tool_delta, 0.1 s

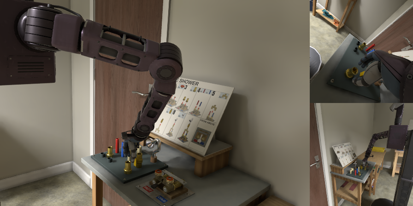R -73 442 929, 1 100 0, -48 0 88, 38, tips 13 14 105, 20 65 106, 5 65 105, -8 33 55, -18 33 50. Base. Camera 513, 1 23 97, 100 -6 0

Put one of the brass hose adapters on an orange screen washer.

R503507501499500499500t500500500i500500500m500500500r500500500l500500500 B500500500
